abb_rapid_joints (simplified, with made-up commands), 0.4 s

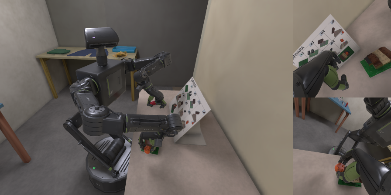R joints 99 39 -107 75 124 -109 -137, 443 -264 103, 0 -1 -100, -99 11 0, 24, tips 15 25 124, 24 65 125, 6 64 125, -9 41 57, -21 40 52. L joints 106 14 -93 120 70 -99 114, 394 -6 162, 0 0 -100, -98 -17 0, 26, tips 16 -19 106, 16 -75 108, 6 -44 74, -10 -40 66, -21 -39 59. Torso joints 308. Base. Camera 607 -697 680, -32 79 -52, 92 39 2
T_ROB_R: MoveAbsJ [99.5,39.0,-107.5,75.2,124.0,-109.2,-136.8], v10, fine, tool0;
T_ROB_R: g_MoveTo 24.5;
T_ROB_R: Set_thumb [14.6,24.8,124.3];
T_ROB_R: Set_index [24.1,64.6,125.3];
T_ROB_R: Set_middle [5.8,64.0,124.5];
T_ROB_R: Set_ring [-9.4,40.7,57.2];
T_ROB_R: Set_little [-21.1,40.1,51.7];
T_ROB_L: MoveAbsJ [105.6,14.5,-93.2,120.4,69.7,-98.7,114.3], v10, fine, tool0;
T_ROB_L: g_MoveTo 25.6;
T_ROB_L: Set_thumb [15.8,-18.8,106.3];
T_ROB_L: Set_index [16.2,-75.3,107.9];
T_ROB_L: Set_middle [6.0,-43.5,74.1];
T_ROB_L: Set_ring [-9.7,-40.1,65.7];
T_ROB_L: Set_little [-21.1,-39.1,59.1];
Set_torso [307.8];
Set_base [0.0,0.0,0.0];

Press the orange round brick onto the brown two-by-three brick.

T_ROB_R: MoveAbsJ [101.4,29.6,-105.9,80.1,128.4,-107.4,-130.3], v300, fine, tool0;
T_ROB_R: g_MoveTo 9.5;
T_ROB_R: Set_thumb [16.6,42.8,119.3];
T_ROB_R: Set_index [22.1,53.6,122.3];
T_ROB_R: Set_middle [5.5,57.3,122.0];
T_ROB_R: Set_ring [-10.4,41.5,56.6];
T_ROB_R: Set_little [-20.8,40.3,51.2];
T_ROB_L: MoveAbsJ [105.9,14.4,-93.4,120.4,69.9,-98.5,114.4], v10, fine, tool0;
T_ROB_L: g_MoveTo 25.8;
T_ROB_L: Set_thumb [15.9,-18.6,106.3];
T_ROB_L: Set_index [15.9,-76.0,108.5];
T_ROB_L: Set_middle [6.1,-43.5,74.2];
T_ROB_L: Set_ring [-9.8,-40.2,65.2];
T_ROB_L: Set_little [-20.8,-39.2,59.2];
Set_base [0.2,-0.1,0.0];
